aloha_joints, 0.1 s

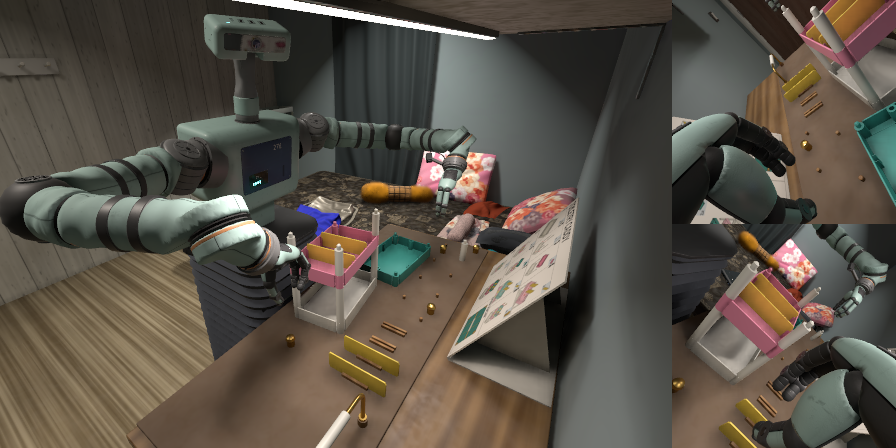R joints 64 87 -52 96 161 -89 -46, 448 -306 1034, 0 9 -100, -3 100 9, 30, tips 13 18 104, 18 61 105, 4 61 105. L joints 61 67 -43 88 137 -82 -25, 524 230 1000, -1 -10 -100, -23 97 -9, 33, tips 13 -17 104, 18 -62 106, 4 -62 105. Torso joints 249. Base. Camera 776 -617 1374, -53 73 -44, 82 58 -2
[1.069, 1.164, -0.756, 1.543, 2.392, -1.433, -0.431, 0.41, 0.013, -0.017, 0.104, 0.018, -0.062, 0.106, 0.004, -0.062, 0.105, 1.109, 1.517, -0.914, 1.673, 2.811, -1.557, -0.809, 0.37, 0.013, 0.018, 0.104, 0.018, 0.061, 0.105, 0.004, 0.061, 0.105, 0.249, 0.000, 0.000, 0.000]

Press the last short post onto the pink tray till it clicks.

[1.031, 1.166, -0.761, 1.459, 2.295, -1.370, -0.428, 0.41, 0.013, -0.017, 0.104, 0.018, -0.062, 0.106, 0.004, -0.062, 0.105, 1.109, 1.516, -0.915, 1.672, 2.811, -1.558, -0.808, 0.38, 0.013, 0.018, 0.104, 0.018, 0.061, 0.105, 0.004, 0.061, 0.105, 0.248, 0.000, 0.000, 0.000]
